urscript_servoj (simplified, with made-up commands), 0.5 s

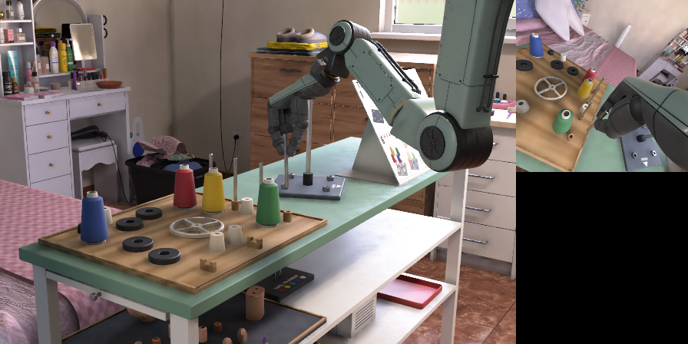R joints 27 -1 123 20 -91 -17, 501 -110 160, -2 12 -99, 100 -3 -3, 0, tips 19 45 148, 22 67 150, 8 54 77, -13 51 68. Torso joints 752. Base. Camera -245 1083 464, 55 -80 -25, -82 -57 1
servoj([0.4700, -0.0168, 2.1515, 0.3449, -1.5952, -0.2978])
rq_move(255)
set_thumb([0.019, 0.045, 0.148])
set_index([0.022, 0.067, 0.150])
set_middle([0.008, 0.054, 0.077])
set_ring([-0.013, 0.051, 0.068])
set_torso([0.752])
set_base([0.000, 0.000, 0.0000])

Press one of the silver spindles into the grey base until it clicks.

servoj([0.4117, 0.0461, 2.1217, 0.0957, -1.5755, 0.0477])
rq_move(254)
set_thumb([0.022, 0.058, 0.144])
set_index([0.024, 0.053, 0.145])
set_middle([0.008, 0.054, 0.076])
set_ring([-0.013, 0.052, 0.068])
set_base([0.000, 0.000, -0.0003])
